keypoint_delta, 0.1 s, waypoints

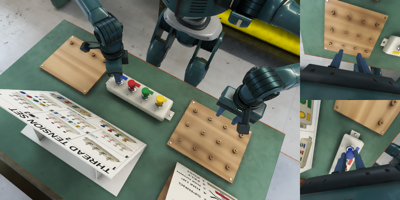R -102 605 396, 0 100 0, -10 0 99, 25. L 261 577 223, 0 100 1, -85 0 52, 42. Base. Camera 706, 2 90 44, 100 -3 0

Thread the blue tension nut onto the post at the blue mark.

R500502500490499510511499489 L500500500 B500500500
